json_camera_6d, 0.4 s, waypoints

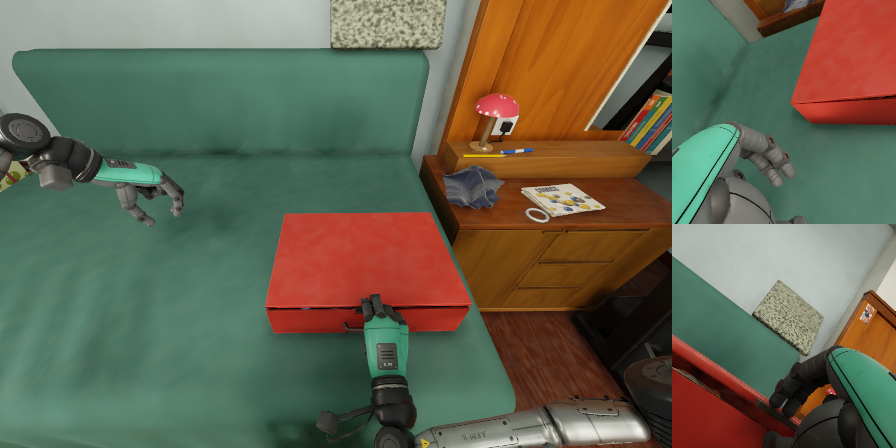R 69 183 545, -2 -18 98, -1 -98 -18, 20, tips 15 30 124, 24 65 126, 7 65 126, -10 40 66, -21 39 60. L -360 -20 543, 0 73 69, -73 47 -50, 34, tips 15 -23 125, 24 -71 125, 7 -72 126, -10 -40 66, -22 -39 59. Base. Head 0 27. Camera 623, 0 -74 -68
{"right": {"position": [0.069, 0.183, 0.545], "rotation": [-1.000, 0.012, -0.014, -0.010, -0.983, -0.183], "gripper": 0.020, "thumb": [0.015, 0.030, 0.124], "index": [0.024, 0.065, 0.126], "middle": [0.007, 0.065, 0.126], "ring": [-0.010, 0.040, 0.066], "little": [-0.021, 0.039, 0.060]}, "left": {"position": [-0.360, -0.020, 0.543], "rotation": [0.688, 0.499, -0.526, -0.725, 0.471, -0.502], "gripper": 0.034, "thumb": [0.015, -0.023, 0.125], "index": [0.024, -0.071, 0.125], "middle": [0.007, -0.072, 0.126], "ring": [-0.010, -0.040, 0.066], "little": [-0.022, -0.039, 0.059]}, "base": [0.000, 0.000, 0.000], "head": [-0.001, 0.479]}

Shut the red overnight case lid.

{"right": {"position": [0.069, 0.186, 0.549], "rotation": [-1.000, 0.013, -0.013, -0.011, -0.985, -0.174], "gripper": 0.018, "thumb": [0.015, 0.030, 0.124], "index": [0.024, 0.064, 0.125], "middle": [0.007, 0.063, 0.125], "ring": [-0.010, 0.040, 0.065], "little": [-0.021, 0.039, 0.059]}, "left": {"position": [-0.360, -0.020, 0.543], "rotation": [0.689, 0.495, -0.530, -0.725, 0.466, -0.506], "gripper": 0.034, "thumb": [0.015, -0.023, 0.125], "index": [0.024, -0.071, 0.125], "middle": [0.007, -0.072, 0.125], "ring": [-0.010, -0.041, 0.065], "little": [-0.021, -0.039, 0.059]}, "base": [0.000, 0.000, 0.000], "head": [-0.001, 0.479]}
